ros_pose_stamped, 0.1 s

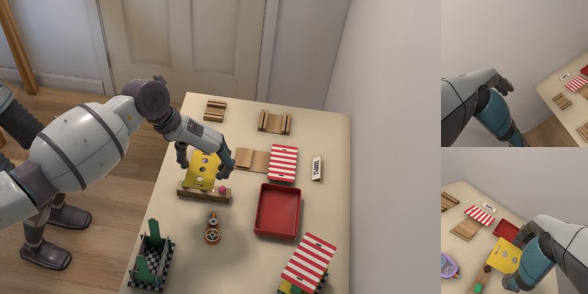R 731 -181 965, 1 0 -100, 100 7 1, 69, tips 22 13 153, 30 102 155, 6 102 155. L 706 332 1263, 0 0 -100, -100 0 0, 119, tips 22 14 152, 30 -130 154, 6 -130 154. Base. Camera 940 -887 1885, -15 64 -76, 97 25 2
right_pose: {position: {x: 0.7305, y: -0.1810, z: 0.9648}, orientation: {x: 0.682, y: 0.732, z: 0.003, w: 0.003}}
right_gripper: {position: 0.0689}
right_thumb: {thumb_x: 0.0219, thumb_y: 0.0129, thumb_z: 0.1533}
right_index: {index_x: 0.0296, index_y: 0.1025, index_z: 0.1546}
right_middle: {middle_x: 0.0056, middle_y: 0.1019, middle_z: 0.1548}
left_pose: {position: {x: 0.7058, y: 0.3319, z: 1.2633}, orientation: {x: 0.707, y: -0.707, z: 0.000, w: 0.001}}
left_gripper: {position: 0.1190}
left_thumb: {thumb_x: 0.0215, thumb_y: 0.0137, thumb_z: 0.1519}
left_index: {index_x: 0.0299, index_y: -0.1296, index_z: 0.1536}
left_middle: {middle_x: 0.0058, middle_y: -0.1301, middle_z: 0.1545}
base: {forward: 0.0000, left: 0.0000, turn_left: 0.000}

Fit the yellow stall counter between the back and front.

right_pose: {position: {x: 0.7114, y: -0.2346, z: 0.9718}, orientation: {x: 0.682, y: 0.731, z: 0.001, w: 0.000}}
right_gripper: {position: 0.0541}
right_thumb: {thumb_x: 0.0218, thumb_y: 0.0166, thumb_z: 0.1532}
right_index: {index_x: 0.0296, index_y: 0.1013, index_z: 0.1545}
right_middle: {middle_x: 0.0056, middle_y: 0.0997, middle_z: 0.1546}
left_pose: {position: {x: 0.7055, y: 0.3321, z: 1.2637}, orientation: {x: 0.707, y: -0.707, z: 0.000, w: 0.000}}
base: {forward: 0.0000, left: -0.0002, turn_left: 0.000}
